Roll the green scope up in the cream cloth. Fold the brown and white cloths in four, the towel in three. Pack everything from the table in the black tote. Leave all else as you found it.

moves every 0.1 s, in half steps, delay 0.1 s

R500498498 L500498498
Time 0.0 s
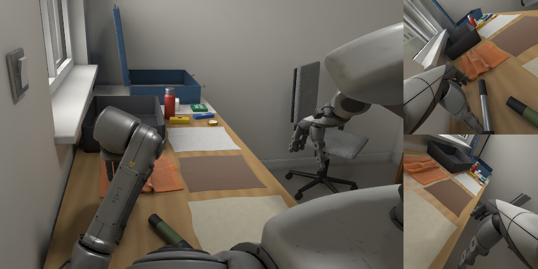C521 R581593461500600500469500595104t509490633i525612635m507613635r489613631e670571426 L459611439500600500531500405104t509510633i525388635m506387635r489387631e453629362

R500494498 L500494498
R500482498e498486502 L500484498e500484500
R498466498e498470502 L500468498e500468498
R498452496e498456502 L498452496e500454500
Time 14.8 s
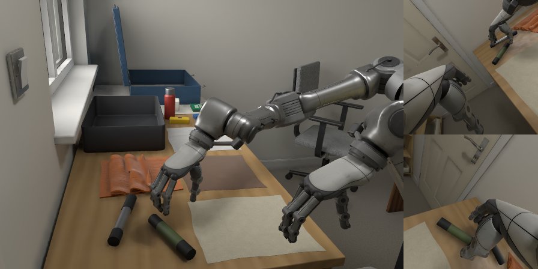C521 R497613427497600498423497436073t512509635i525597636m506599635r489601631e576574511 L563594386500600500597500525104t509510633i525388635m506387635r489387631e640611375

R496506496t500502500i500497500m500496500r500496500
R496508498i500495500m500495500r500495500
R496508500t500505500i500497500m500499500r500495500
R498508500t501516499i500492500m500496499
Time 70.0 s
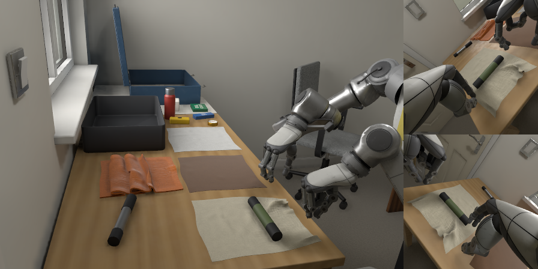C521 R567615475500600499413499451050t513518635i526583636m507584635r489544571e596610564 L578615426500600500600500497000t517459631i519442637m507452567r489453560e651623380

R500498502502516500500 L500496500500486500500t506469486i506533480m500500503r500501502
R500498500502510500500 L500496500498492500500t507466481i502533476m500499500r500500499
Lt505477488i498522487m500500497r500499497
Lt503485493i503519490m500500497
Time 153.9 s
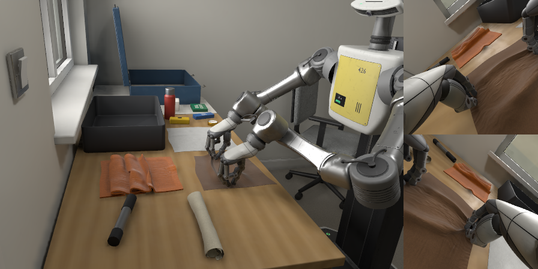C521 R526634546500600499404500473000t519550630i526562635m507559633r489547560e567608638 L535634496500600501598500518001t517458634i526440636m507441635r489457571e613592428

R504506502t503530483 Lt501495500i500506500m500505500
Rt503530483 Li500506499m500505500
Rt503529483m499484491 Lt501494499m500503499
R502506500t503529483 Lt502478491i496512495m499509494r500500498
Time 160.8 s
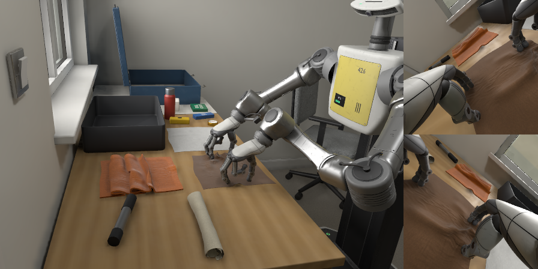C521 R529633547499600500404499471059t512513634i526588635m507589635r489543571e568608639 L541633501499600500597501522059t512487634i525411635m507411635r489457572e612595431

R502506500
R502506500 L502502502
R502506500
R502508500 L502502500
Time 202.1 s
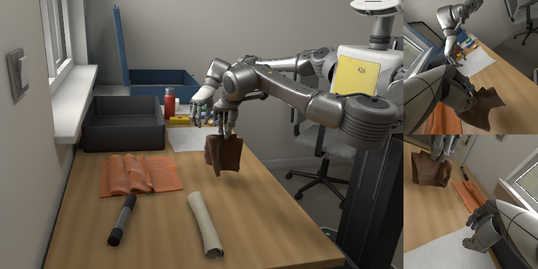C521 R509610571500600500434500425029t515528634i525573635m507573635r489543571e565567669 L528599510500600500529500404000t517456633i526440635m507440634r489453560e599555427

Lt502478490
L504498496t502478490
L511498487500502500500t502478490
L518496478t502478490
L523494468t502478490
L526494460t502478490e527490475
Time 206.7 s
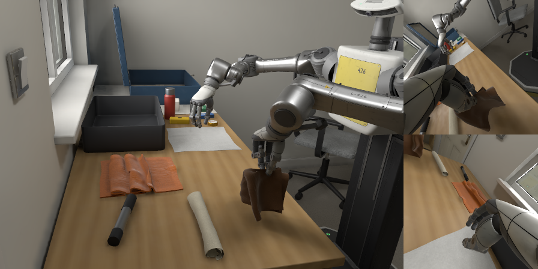C521 R509610571500600500434500425029t515528634i525573635m507573635r489543571e565567669 L554602455501600498525498403000t517456633i526440635m507440634r489453560e639549403

L504526504490500499500t502478490
L501526508490500497500t502478490
L499524512490500499500t502478490
L498522516492500499500t502478490
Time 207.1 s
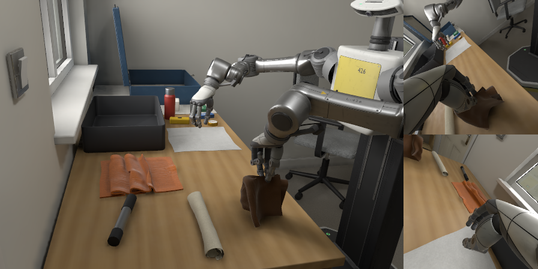C521 R509610571500600500434500425029t515528634i525573635m507573635r489543571e565567669 L554607456502600491525491404000t517456633i526440635m507440634r489453560e638550403

L496520520492500499500t502478490e475508510
L496518522492500497500t502478490e471506511
L496516524492500499500t502478490
L496518524492500499500t502478490
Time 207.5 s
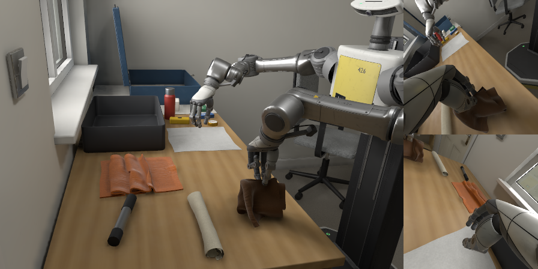C521 R509610571500600500434500425029t515528634i525574635m507573635r489543571e565566669 L553612459504599486525485404000t517456633i526440635m507440634r489453560e634552404

L496516524492500499500t502478490
L496516524492500497500t502478490
L496516524492500497500t502478490
L496518524490500499500t502478490
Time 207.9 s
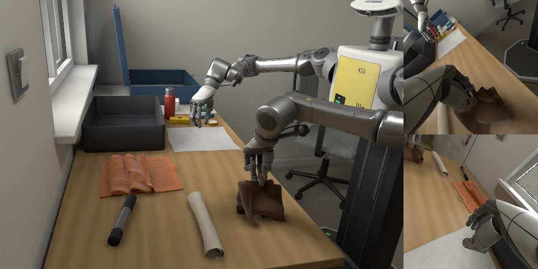C521 R509610571500600500434500425029t515528634i525573635m507573635r489543571e565567669 L551615464505598480525480405000t517456633i526440635m507440634r489453560e629554406

L498518524488500499500t502478490
L496516524488500499500t502478490
L496516524488500497500t502478490
L496516524488500497500t502478490
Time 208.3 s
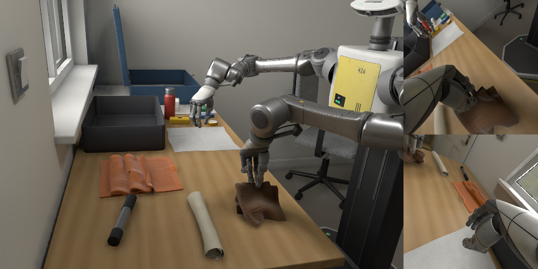C521 R509610571500600500434500425029t515528634i525573635m507573635r489543571e565567669 L550620468507596473525472407000t517456633i526440635m507440634r489453560e623556409

L496518524488500497500t502478490
L495516526488500499500t502478490
L498516524488500499500t502478490
L497514526488500497500t502478490
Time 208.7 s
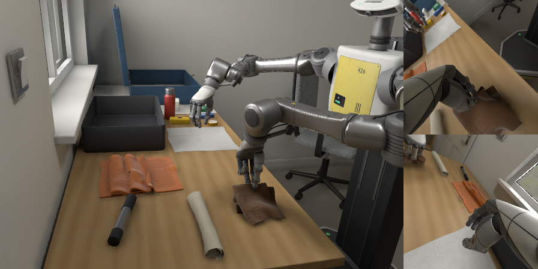C521 R509610571500600500434500425029t515528634i525573635m507573635r489543571e565567669 L549623473509593464524463410000t517457633i526440635m507440634r489453560e617558413

L495514526488500497500t502478490
L493514525490500499500t502478490
L495514526490500499500t502478490
L497514526490500497500t502478490
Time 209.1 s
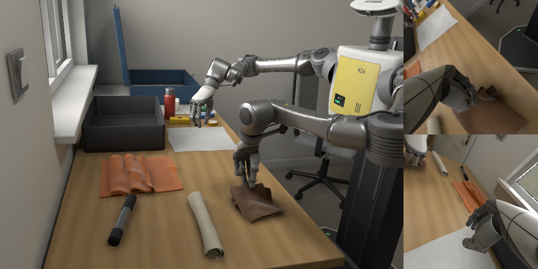C521 R509610571500600500434500425029t515528634i525573635m507573635r489543571e565567669 L548627478511590457523456413000t517457633i526440635m507440634r489453560e610560418

L495512526490500497500t502478490
L496512524490500497500t502478490
L498510522492502499500t502478490
L498506516494502499500t502478490
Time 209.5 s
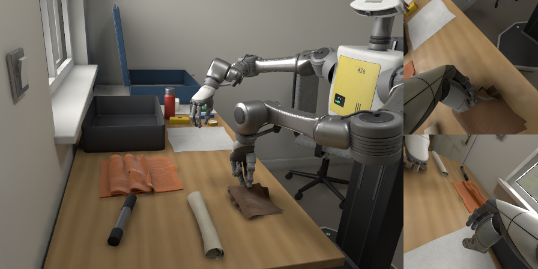C521 R509610571500600500434500425029t515528634i525573635m507573635r489543571e565567669 L546629483513586451522449417000t517457633i526440635m507440634r489453560e604562423

L499504512496500500500t502478490
L499502506t502478490
Lt502478490
Lt502478490
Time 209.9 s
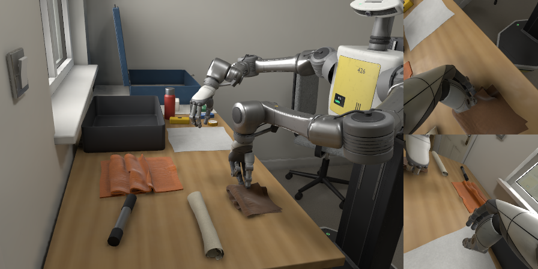C521 R509610571500600500434500425029t515528634i525573635m507573635r489543571e565567669 L546630485513585449522447418000t517457633i526440635m507440634r489453560e601563426

Lt502478490
Lt502478490
Lt502478490
Lt502478490
L502498498t502478490
Lt502478490
Lt502478490
Lt502478490
Lt502478490
L502498502t502479491m498510496
L501494508504500500500t501489495i499505498m499504498r500502503
L499492514510500501500t500498499i499500499m499500500r500503507
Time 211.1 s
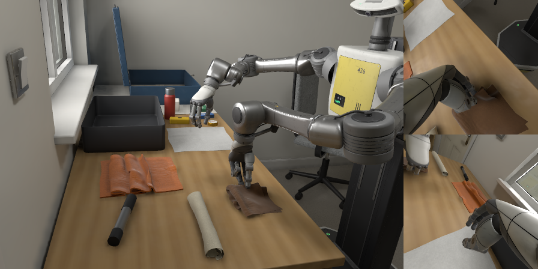C521 R509610571500600500434500425029t515528634i525574635m507573635r489543571e565567669 L546630485513585449522447418000t517457633i526440635m506441634r489453560e601563426

L496494522514500503500t499508501i500493500m500493501r500501508
L495496528518500506500t499506501i500496500m500496501r500501506e502506500
L495496532520502506500t498509501i500494501m501494501r500501505
L495496530521500506500t499504500i500498500m501497500
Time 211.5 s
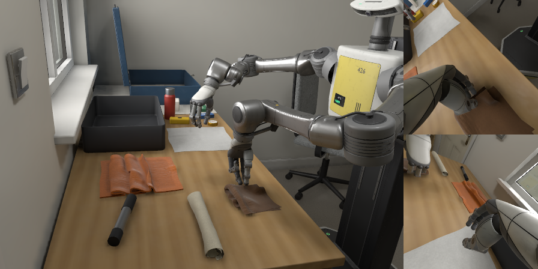C521 R509610571500600500434500425029t515528634i525574635m507573635r489543571e565567669 L544629490511590458523457413011t516463634i525435635m506436635r489456569e602564426

L496492524525496507500t499505500i500495500m500495500
L496484518525494507500t500501500i500498500m500498500
L499474512523488508500t499504500i500496500m500496500
L499468508521484508500t500503500
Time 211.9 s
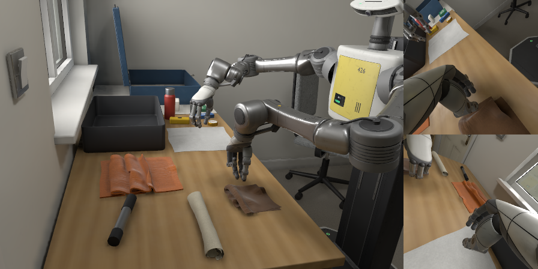C521 R509610571500600500434500425029t515528634i525574635m507573635r489543571e565566669 L543628496507596474527473408020t516467634i525431635m507431635r489457572e605566424

L501466506520480506500t499506500i500495500m500495500
L500466504518478506500t500502500i500498500m500498500
L498468500514476505500t499504500i500496500m500496500
L498472498510474505500t500502500i500498500m500498500
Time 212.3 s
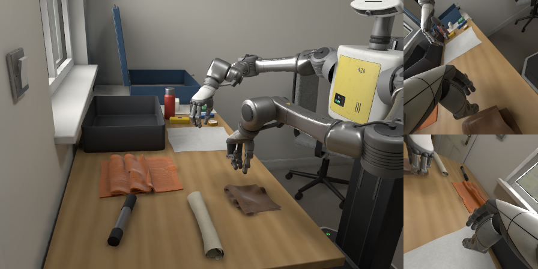C521 R509610571500600500434500425029t515528634i525573635m507573635r489543571e565566669 L542621498505599488542487410029t515472634i525427635m507427635r489457572e610567419

L496474498508474505500t499505500i500495500m500495500
L496474498508474505500t500502500i500498500m500498500
L492476497508472505500t499504500i500495500m500496500
L492480495506472505500t500502500i500498500m500498500
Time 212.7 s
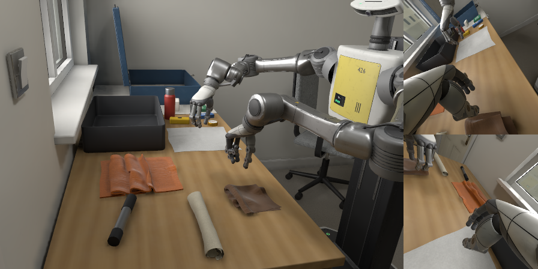C521 R509610571500600500434500425029t515528634i525573635m507573635r489543571e565566669 L541616497504600495558493419037t514476634i525422635m507422635r489457572e614567417

L490482495504472504500t499504500i500496500m500496500
L488484495504472504500t500502500i500499500m500498500
L488484497504472504500t500503500i500498500m500497500
L490486497502474502500i500498500
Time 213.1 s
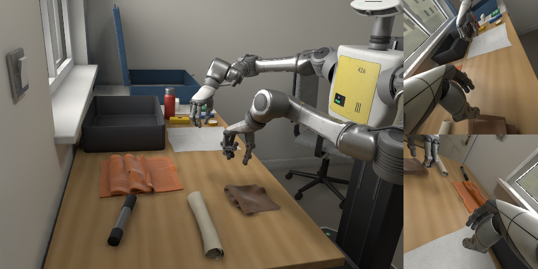C521 R509610571500600500434500425029t515528634i525574635m507573635r489543571e565566669 L538612496502600498574498432045t514480634i525419635m507418635r489457572e616568416

L490488497502476502500t500502500
L490492495502480502500
L494494495500486502500t500501500
L498496498500490502500
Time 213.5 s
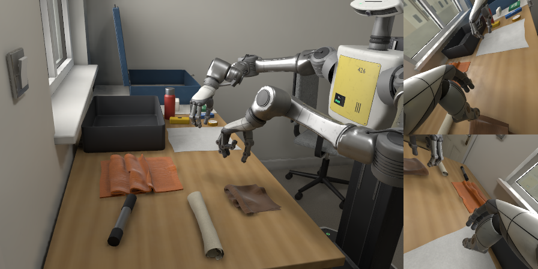C521 R509610571500600500434500425029t515528634i525574635m507573635r489543571e565566669 L536610496501600500584500445048t513481634i525417635m507417635r489457572e616570416

hold
hold
R505498492500506500500 L500498500500494500500
R508498483500510500500m500501500 L498498498500486500500t500501500i500499500m500499500
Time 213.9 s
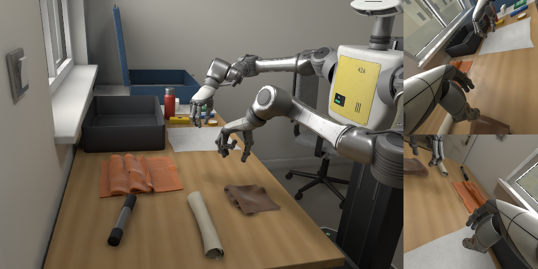C521 R509610571500600500434500425029t515528634i525573635m507573635r489543571e565566669 L535610496500600500586500448049t513482634i525417635m507417635r489457572e616571416

R513498473500516500500t500498500i500502500m500503500 L498498498500478500500
R515498469500520500500t500499500i500501500m500501500 L498498496500474500500t500502500i500498500m500498500
R517498468500522502500t499496500i500504500m500503500 L498498498500472500500
R518498466500522502500t500499500i500501500m500501500 L498500498500470500500
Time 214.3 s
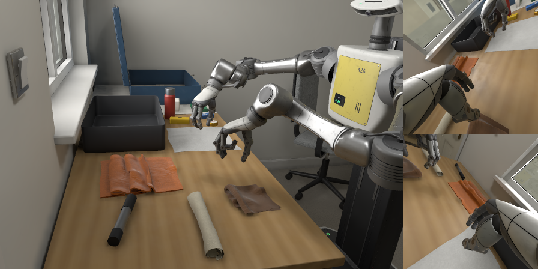C521 R511610565500600500425500434032t515527634i525575635m507575635r489543571e563570666 L535610495500600500593500463052t513483634i526415635m507415635r489457572e615573418

R520498464500524500500t499496500i500504500m500504500 L498500498500468502500t500501500i500499500m500499500e487508513
R518498464500524500500t500499500i500501500m500501500 L496498496498468502500t500501500i500498500m500499500
R518498464500524500500t499496500i500504500m500503500 L496496496498470500500t500502500m500498500
R518498464502524500500t500499500i500501500m500501500 L496498498500470500500
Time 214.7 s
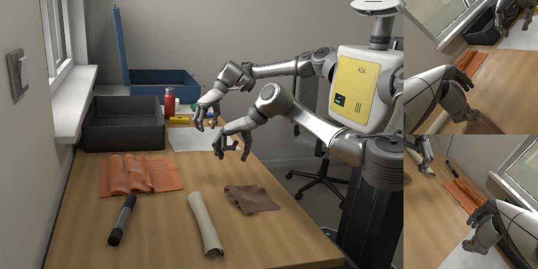C521 R514610558500600499415500448039t514524634i525578635m507578635r489543571e559574658 L534610494500600500599500484054t513484634i526414635m507414635r489457572e613574420

R518498464502524500500t499496500i500503500m500504500 L496500498500470500500i500499500
R518498466500522500500t500499500i501500500m500501500 L498500496500470500500t500501500i500499500m500499500
R517498470500520500500t499496500i500503500m500503500 L498498496498472500500t500501500
R515498473500518500500t500499500i500501500m499500500 L498498500498476500500t500501500i500499500m500499500
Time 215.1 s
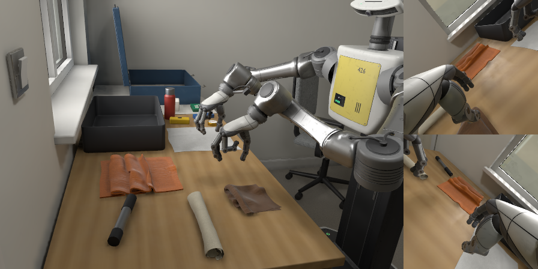C521 R517610551500600500407500463044t514521634i526581635m507581635r489543571e555578648 L533610493500600500600500506057t513486634i526412635m507412635r489457572e610577423

R510500481500514500500t499496500i500504500m500503500 L498498500500482500500t500501500
R507500487500510500500t499494500i500506500m500506500 L500498500500488500500
R505498492i500506500m500506500
hold
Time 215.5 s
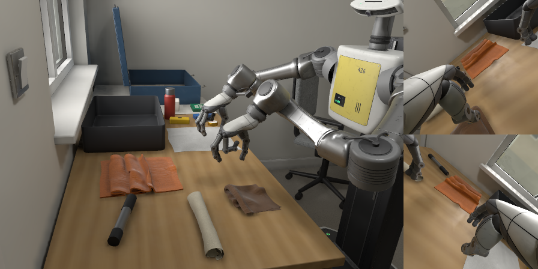C521 R519610547500600500404500472055t513515635i526586636m507586636r489543571e553581642 L532610493500600500598500518058t512487634i526412635m507412635r489457572e607578426

hold
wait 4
R502498502
hold
hold
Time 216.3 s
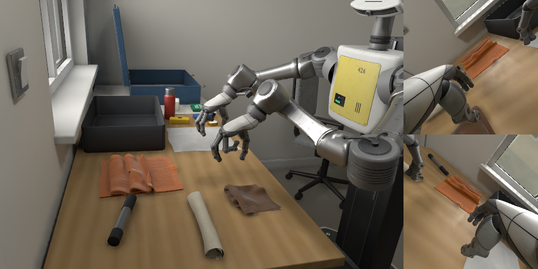C521 R519610547500600500404500471059t512514635i526588635m507588635r489543571e553581641 L532610493500600500598500518059t512487634i526412635m507412635r489457572e607578426

hold
B500497500
B500489500
B499478500
B499465500
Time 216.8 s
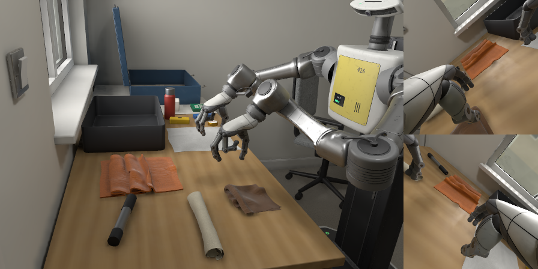C521 R519610549500600500404500471059t512514635i526588635m507588635r489543571e553581643 L532610495500600500598500518059t512487634i526412635m507412635r489457572e607578427

B499454500
R501500508 B499445501
B499439501
B499434501
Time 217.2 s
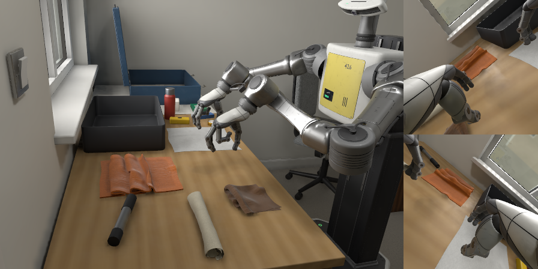C521 R514610569500600500404500471059t512514635i526588635m507588635r489543571e549581660 L527610515500600500598500518059t512487634i526412635m507412635r489457572e603578444

B498431500
B498431500
B498433500
B499438500
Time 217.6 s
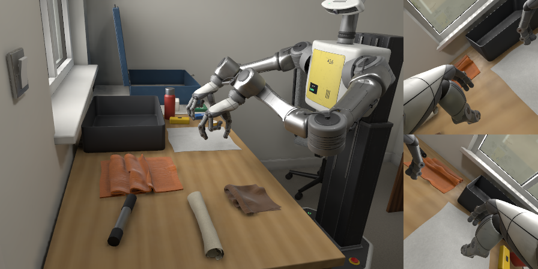C521 R508610596500600500404500471059t512514635i526588635m507588635r489543571e542581687 L521610542500600500598500518059t512487634i526412635m507412635r489457572e597578471

B499445500
B499453500
B499463500
B499475500
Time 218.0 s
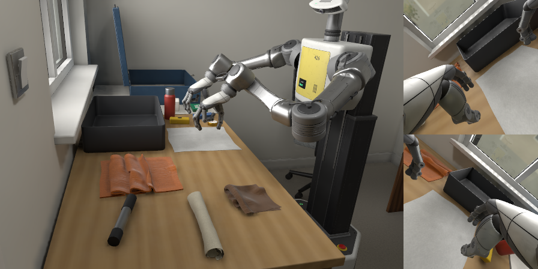C521 R502610618500600500404500471059t512513635i526588635m507588635r489543571e537581709 L515610564500600500598500518059t512487634i526412635m507412635r489457572e591578494

B500488500
hold
hold
hold
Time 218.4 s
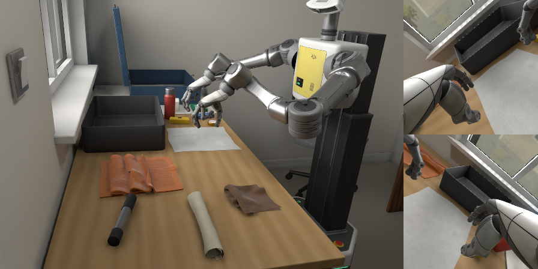C521 R501610622500600500404500471059t512513635i526588635m507588635r489543571e535581716 L514610568500600500598500518059t512487634i526412635m507412635r489457572e590578500

hold
hold
hold
hold
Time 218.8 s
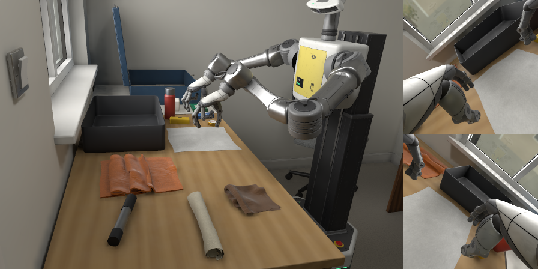C521 R501610622500600500404500471059t512513635i526588635m507588635r489543571e535581716 L514610568500600500598500518059t512487634i526412635m507412635r489457572e590578500

R504504504t500501500i500499500m500499500 L502506502
R503512510500502500500 L504514504500498502500
R505520515500504502500 L505522507
R504526517500506502500t500499500m500501500 L505526509500496502500
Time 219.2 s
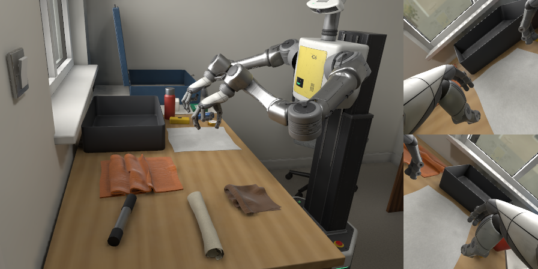C521 R502613623500600500404500472057t513514635i526588635m507588636r489543571e536582717 L515613568500600500598500519059t512487634i526412635m507412635r489457572e590580501

R504528517m500501500 L503530508500496504500
R504530517500504500500i500501500 L503534508
R505532513500504500500 L503534506500498502500
R503534510500504502500 L504534502
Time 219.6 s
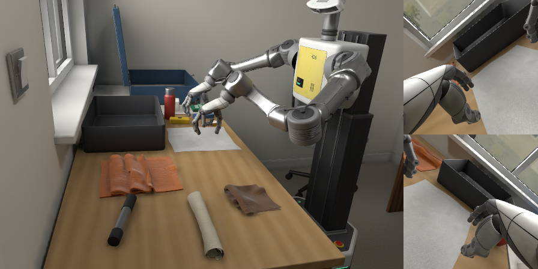C521 R502618626499600500403499475059t512513634i526588635m507588635r489543571e539585720 L515619570498600500598502521059t512487634i526412635m507412635r489457572e591584502

R501536506 L502534502
R502534502 L502534502
R502536500 L502534500
R502534500 L502532498e508514503
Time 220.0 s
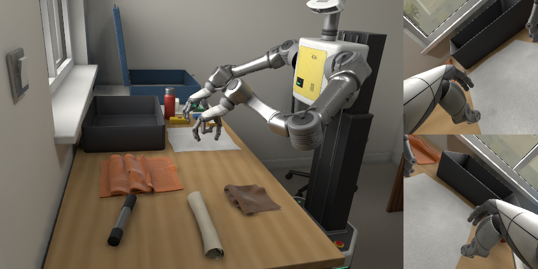C521 R502626627499600500403499476059t512513634i526588635m507588635r489543571e541590721 L515626570498600500598502521059t512487634i526412635m507412635r489457572e592589504

R502530500 L502530500e506510503
R504524500 L502524500
R502518500 L502518500
R502514502 L502512500
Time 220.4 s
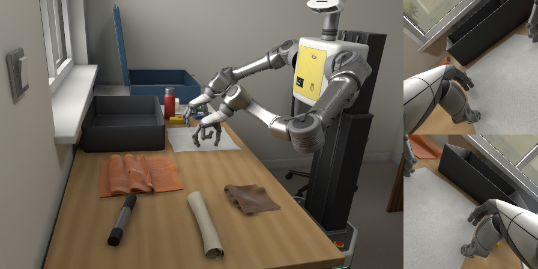C521 R502632627499600500403499476059t512513634i526588635m507588635r489543571e543593721 L515632570498600499598502521059t512487634i526412635m507412635r489457572e594591504

L502506500
R502500500
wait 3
R502502500 L502500500
R502506500 L502502500
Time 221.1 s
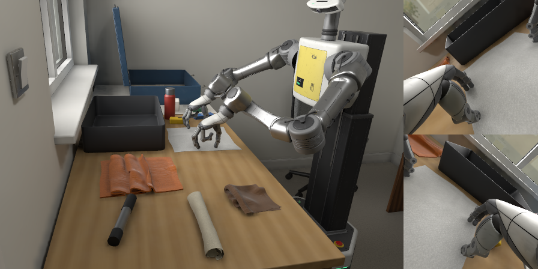C521 R502633627499600500403499476059t512513634i526588635m507588635r489543571e544594721 L515633570498600500598502521059t512487634i526412635m507412635r489457572e594592504

R502506500 L502504500
R502506500
R502508500t500500499 L502502500
R502506500
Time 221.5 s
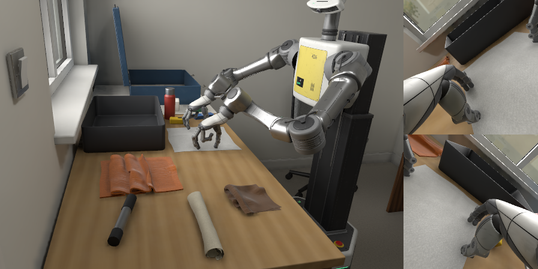C521 R502634627499600500403499476059t512513634i526588635m507588635r489543571e544594721 L515634570498600500598502521058t513486634i526412635m507412635r489457572e595592504

L502504500
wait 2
R502506500
hold
Rt500500501 Lt500501500m499500500
L502506500
Rt500502501i500498500m500499500 Lt500499500i500501500m500502500
R500506500t500506500i500497500m500497500 L500504500t500495500i500502500r500500499
Rt501513499i499494500m500494499r500501497 Lt501489499i500505500m500505499r500500497
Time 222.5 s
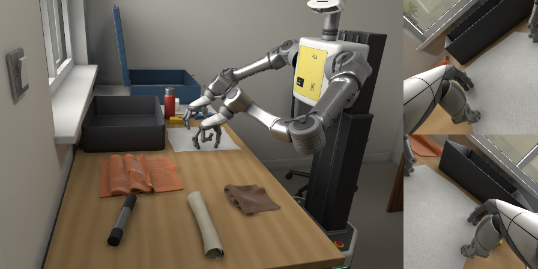C521 R502634627499600500403499476058t512513634i526587635m507588635r489543571e544594721 L515634570498600500598502521058t513486634i526412635m507412635r489457572e595593504

R498504500t502523496i499490499m500489498r500500497 L498504500t501479497i499510499m500509498
R498504500t502529494i499486498m500486497r500500497 L498504500t502472494i499514498m500513497r500500497
R498504500t501519496i499489498r500500497 L498504500t501479496i499511499m500511498r500500497
R500504500t499506499m500495499 L500502500t499492499
